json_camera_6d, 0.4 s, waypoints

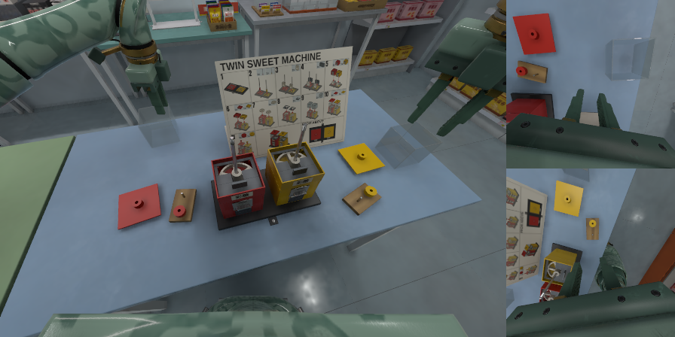R 289 -78 298, 0 59 81, 71 57 -41, 34. L -250 -171 504, -6 60 80, -7 -80 59, 26. Base. Head 0 54. Camera 499, 0 -59 -81
{"right": {"position": [0.289, -0.078, 0.298], "rotation": [0.707, -0.572, 0.415, 0.707, 0.575, -0.412], "gripper": 0.034}, "left": {"position": [-0.250, -0.171, 0.504], "rotation": [-0.995, 0.019, -0.093, -0.071, -0.803, 0.592], "gripper": 0.026}, "base": [0.000, 0.000, 0.000], "head": [0.001, 0.941]}

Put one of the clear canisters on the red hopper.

{"right": {"position": [0.289, -0.078, 0.298], "rotation": [0.707, -0.572, 0.415, 0.707, 0.574, -0.413], "gripper": 0.034}, "left": {"position": [-0.316, -0.172, 0.564], "rotation": [-0.945, 0.262, -0.193, -0.326, -0.763, 0.559], "gripper": 0.021}, "base": [0.000, 0.000, -0.001], "head": [0.008, 0.943]}
